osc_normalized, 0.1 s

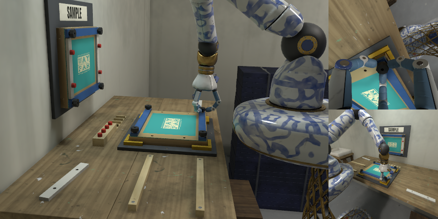R 316 -282 50, 3 0 -100, -52 85 -2, 26, tips 0 -24 132, 18 9 132, -17 9 133. Base. Camera 327 920 384, 11 -96 -27, -99 -12 3

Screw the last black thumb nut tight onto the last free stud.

[0.000, 0.000, 0.000, 0.000, 0.015, 0.349, 0.62, 0.000, 0.012, 0.000, 0.000, 0.000, 0.000, 0.000, 0.000, 0.000, 0.000, 0.000, 0.000]
